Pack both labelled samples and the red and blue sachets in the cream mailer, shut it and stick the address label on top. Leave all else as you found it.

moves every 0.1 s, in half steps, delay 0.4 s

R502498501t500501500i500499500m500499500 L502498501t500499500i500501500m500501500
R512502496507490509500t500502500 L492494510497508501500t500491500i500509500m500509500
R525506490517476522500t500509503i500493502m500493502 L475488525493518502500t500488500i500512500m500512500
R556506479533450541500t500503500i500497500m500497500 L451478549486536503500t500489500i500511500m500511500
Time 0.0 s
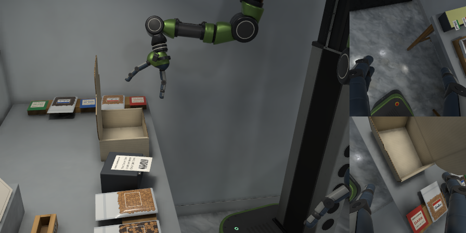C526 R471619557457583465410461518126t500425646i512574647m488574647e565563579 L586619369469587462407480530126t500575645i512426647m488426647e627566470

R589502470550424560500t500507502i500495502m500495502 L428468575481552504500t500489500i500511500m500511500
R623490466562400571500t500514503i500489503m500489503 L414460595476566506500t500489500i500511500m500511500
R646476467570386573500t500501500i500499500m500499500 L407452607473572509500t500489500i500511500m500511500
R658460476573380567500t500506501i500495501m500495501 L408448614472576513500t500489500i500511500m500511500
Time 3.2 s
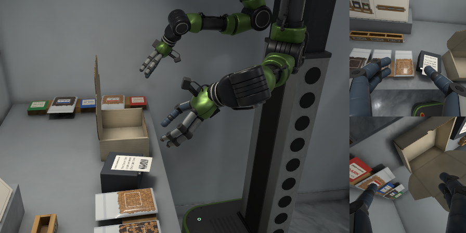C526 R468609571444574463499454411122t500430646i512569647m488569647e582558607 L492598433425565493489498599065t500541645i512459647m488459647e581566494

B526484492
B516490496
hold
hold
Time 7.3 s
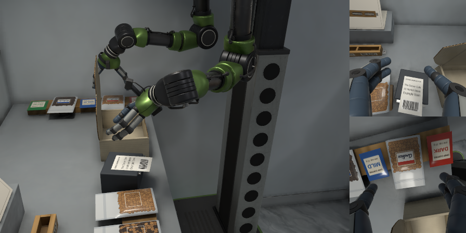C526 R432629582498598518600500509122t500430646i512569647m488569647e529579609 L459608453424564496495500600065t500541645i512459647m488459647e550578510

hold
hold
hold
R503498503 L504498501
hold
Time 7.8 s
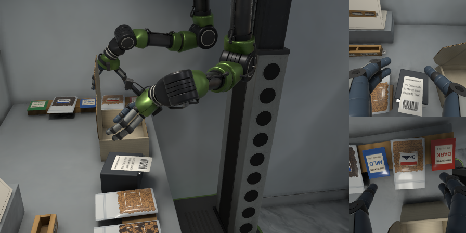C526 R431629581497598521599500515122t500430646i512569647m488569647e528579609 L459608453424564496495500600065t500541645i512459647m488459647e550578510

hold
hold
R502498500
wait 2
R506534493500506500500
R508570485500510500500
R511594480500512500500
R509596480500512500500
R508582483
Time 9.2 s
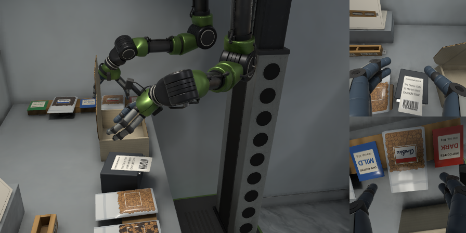C526 R432641579498598521600500510122t500430646i512569647m488569647e527579609 L460608453424564496495500600065t500541645i512459647m488459647e550578510

hold
hold
R502502500
hold
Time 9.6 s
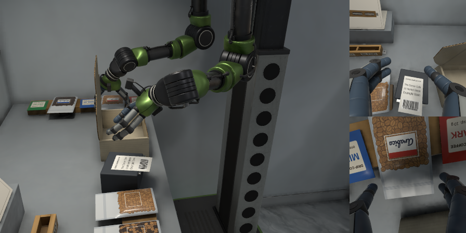C526 R433651577498598521600500508122t500430646i512569647m488569647e525579608 L460608453424564496495500600065t500541645i512459647m488459647e550578510

hold
Rt500508500i500491500m500491500
Rt500512500i500488500m500488500
Rt500511500i500488500m500488500
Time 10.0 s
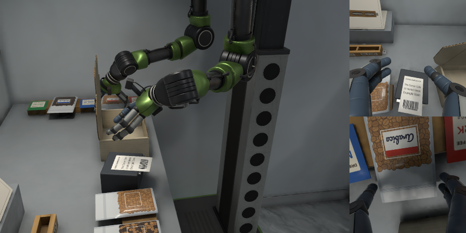C526 R433653577498598521600500508122t500430646i512569647m488569647e524579608 L460608453424564496495500600065t500541645i512459647m488459647e550578510

Rt500511500i500489500m500489500
Rt500501500i500501500m500494500
Rt500509501i500493501m500494501
Rt500521501i500485501m500487501
Rt500531500i500477501m500480501
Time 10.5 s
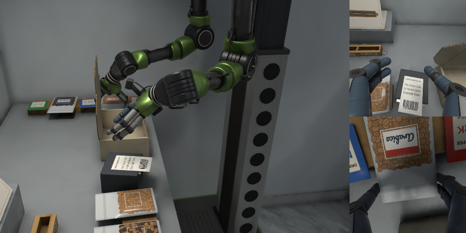C526 R433653577498598521600500508100t500440646i512558647m488558647e524579608 L460608453424564496495500600065t500541645i512459647m488459647e550578510

R501488502m500480501
R501470502t500529497i500476499m500477499
R503448507i500478499
R504430511m500478500
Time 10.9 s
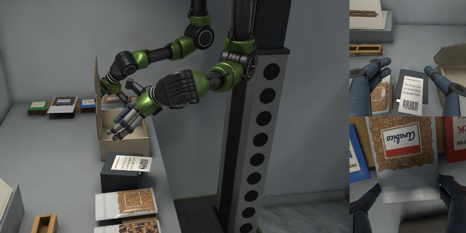C526 R433653577498598521600500508095t500443646i512556647m488555647e524579608 L460608453424564496495500600065t500541645i512459647m488459647e550578510

R507416516t500529498i500481500m500480501
R508406520
R508418518
R505444514
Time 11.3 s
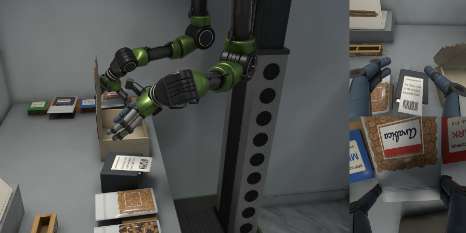C526 R433649578498598521600500508088t500445645i512550646m488551645e525579609 L460608453424564496495500600065t500541645i512459647m488459647e550578510

hold
hold
hold
hold
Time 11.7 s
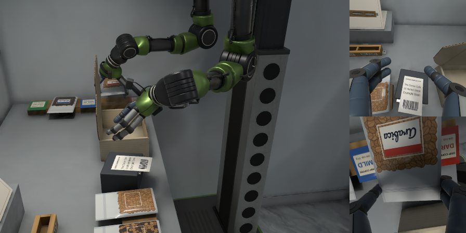C526 R433636580498598521600500508088t500445645i512550646m488551646e528579610 L460608453424564496495500600065t500541645i512459647m488459647e550578510

R539482509500496500500
R575468514500492500500
R592464495500490500500
R585468462498490500500
R562480420
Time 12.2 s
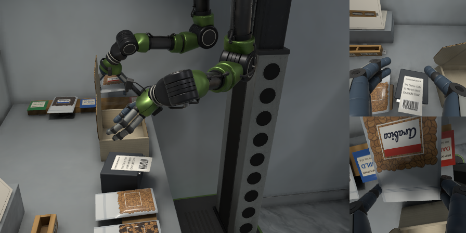C526 R434634581498598521600500508088t500445645i512550646m488551646e529579610 L460608453424564496495500600065t500541645i512459647m488459647e550578510

R541490386
R528496365498498500500
R524498354496498499500
R525498352
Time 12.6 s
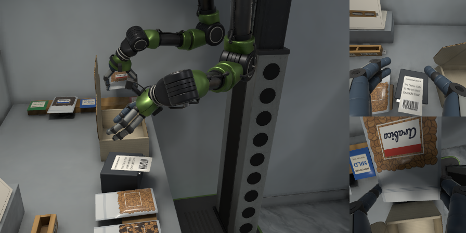C526 R445629580497598521599500512088t500445645i512550646m488551646e537577616 L460608453424564496495500600065t500541645i512459647m488459647e550578510

R525498350497498497500
R527498352497498497500
R527498352496498499500
R525498352496498499500
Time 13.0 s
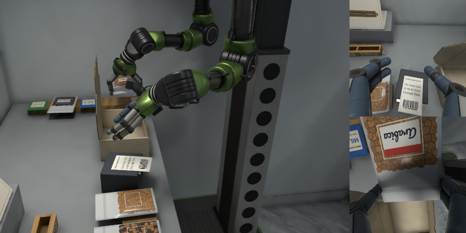C526 R450628562497598520599500514088t500445645i512550646m488551646e528578616 L460608453424564496495500600065t500541645i512459647m488459647e550578510

R524500354494498499500
R520508365494498499500
R515520382492496498500
R506546415488496497500
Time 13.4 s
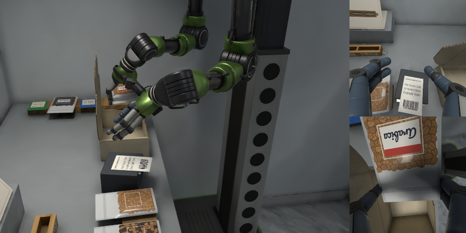C526 R453628542497598519599500515088t500445645i512550646m488551646e517580605 L460608453424564496495500600065t500541645i512459647m488459647e550578510

R498568446486496497500
R492586473484498496500
R491590488484498498500
R493588496484498498500
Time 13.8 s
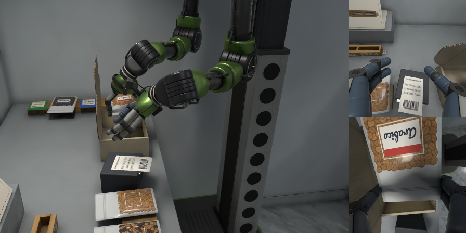C526 R456630517498599516599500516088t500445645i512550646m488551646e511579590 L460608453424564496495500600065t500541645i512459647m488459647e550578510

R498582501486498499500
R501578504488500499500
R501570504488500499500
R501552502
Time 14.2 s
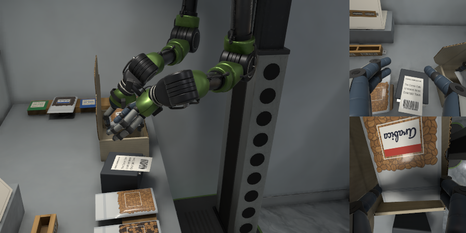C526 R456639510499599510598499518088t500445645i512550646m488551646e509578586 L460608453424564496495500600065t500541645i512459647m488459647e550578510

hold
R501512502
hold
hold
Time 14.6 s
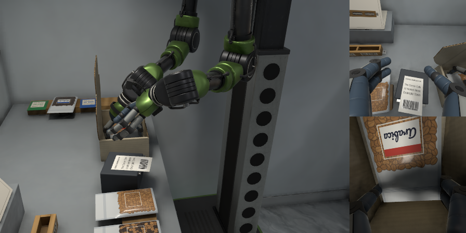C526 R455652510500600503598500518088t500445645i512550646m488551646e509578587 L460608453424564496495500600065t500541645i512459647m488459647e550578510

hold
Rt500522500i500487501m500485501
Rt500507501i500495501m500495501
Rt500499500i500501500m500501500
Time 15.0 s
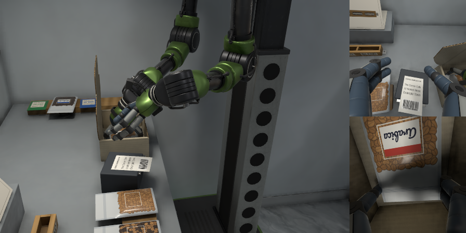C526 R455658510500600500598500518088t500445645i512550646m488551646e509578588 L460608453424564496495500600065t500541645i512459647m488459647e550578510

Rt500498500i500501500m500502500
Rt500498500i500502500m500503500
Rt500497500i500503500m500503500
Rt500490500i500513500m500512500
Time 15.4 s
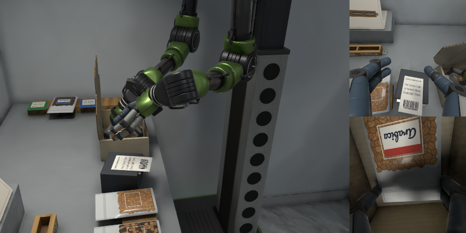C526 R455658510500600500598500518091t500444645i512551646m488552646e509578588 L460608453424564496495500600065t500541645i512459647m488459647e550578510

Rt500488500i500515500m500511501
Rt500493501i500510500
Rt500500501i500502500
R501492502
R501458502t500503500m500499500
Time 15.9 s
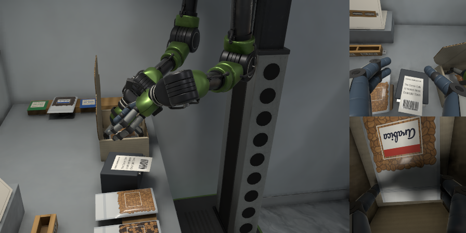C526 R455658510500600500598500518101t500438645i512556646m488557646e509578588 L460608453424564496495500600065t500541645i512459647m488459647e550578510

R503420503502500500500
R503386503504500501500
R506374508506500501500
R512380526510502500500
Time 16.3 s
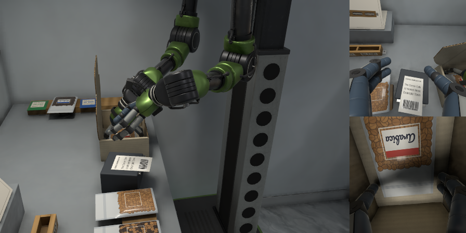C526 R455657510500600500598500518116t500432646i512566647m488566647e509578588 L460608453424564496495500600065t500541645i512459647m488459647e550578510

R519398552512502501500
R521424587514504501500
R516448617516504502500
R504470641514504501500
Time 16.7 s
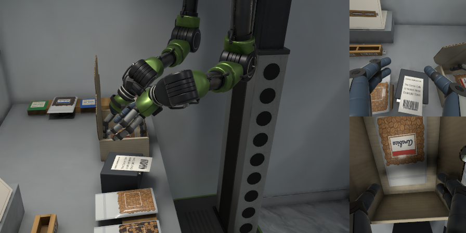C526 R455644510499600502598500518114t500434646i512565647m488565647e510579590 L460608453424564496495500600065t500541645i512459647m488459647e550578510

R490486654512504501500
R480494662510502500500
R476498665510502502500
R476498665510502502500
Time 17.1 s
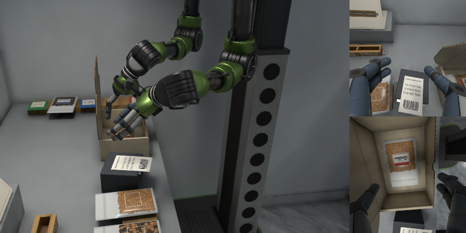C526 R458630520499600508599500517114t500434646i512565647m488565647e513580597 L460608453424564496495500600065t500541645i512459647m488459647e550578510

R476498665510502502500
R476498663508504502500
R473500658508502502500
R461500639508504502500
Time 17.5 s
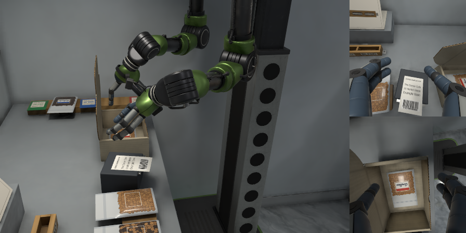C526 R455628544499599513599499515114t500434646i512565647m488565647e521580611 L460608453424564496495500600065t500541645i512459647m488459647e550578510

R445502612
R419502571505504503500 L502500500
R395504535
R376504504
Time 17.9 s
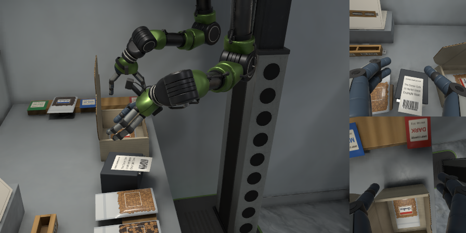C526 R451628569498598517599499514114t500434646i512565647m488565647e534577619 L460608453424564496495500600065t500541645i512459647m488459647e550578510

R363504486502502500500
R360504475502504500500
R357504472
R357504470500504502500
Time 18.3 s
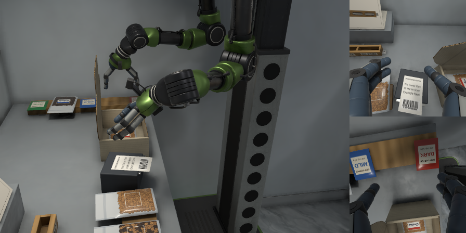C526 R441629583498598520599499512114t500434646i512565647m488565647e536577614 L460608453424564496495500600065t500541645i512459647m488459647e550578510

R357504470500504502500
R359502471
R357502468500504502500
R357502468
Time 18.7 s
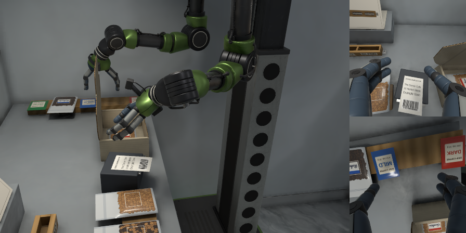C526 R420630580499598521599499511114t500434646i512565647m488565647e517580604 L460608453424564496495500600065t500541645i512459647m488459647e550578510

R365502470
R400500479500502502500
R443498489
hold
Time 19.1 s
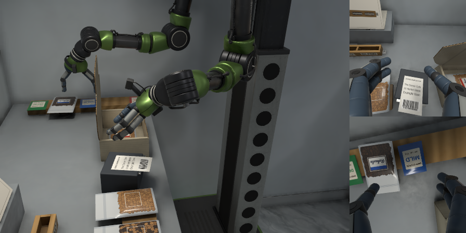C526 R397631576499598521600499509114t500434646i512565647m488565647e496577596 L460608453424564496495500600065t500541645i512459647m488459647e550578510

hold
hold
hold
R503544495t500496500i500504500m500504500
